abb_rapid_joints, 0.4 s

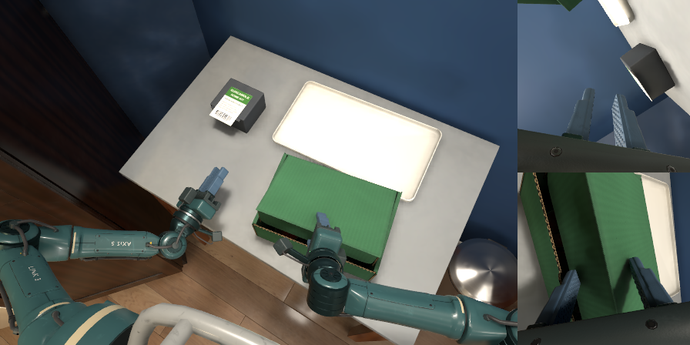R joints 69 27 -92 128 -155 83 8, 414 3 154, 64 27 -72, 75 -3 66, 59. L joints 49 69 -100 117 -58 -59 -13, 480 276 126, 99 -13 -6, 5 76 -65, 23. Torso joints 476. Base. Camera 190 -40 946, 36 25 -90, 37 -92 -10
T_ROB_R: MoveAbsJ [68.9,27.1,-91.7,127.5,-155.2,83.1,7.5], vmax, fine, tool0;
T_ROB_R: g_MoveTo 59.1;
T_ROB_L: MoveAbsJ [49.1,68.9,-99.9,117.2,-57.9,-58.8,-13.1], vmax, fine, tool0;
T_ROB_L: g_MoveTo 22.6;
Set_torso [475.7];
Set_base [0.0,0.0,0.0];

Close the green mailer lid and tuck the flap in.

T_ROB_R: MoveAbsJ [66.6,26.1,-93.3,132.0,-158.1,87.7,10.6], vmax, fine, tool0;
T_ROB_R: g_MoveTo 64.0;
T_ROB_L: MoveAbsJ [50.3,70.4,-96.9,106.9,-66.5,-44.1,14.9], vmax, fine, tool0;
T_ROB_L: g_MoveTo 28.6;
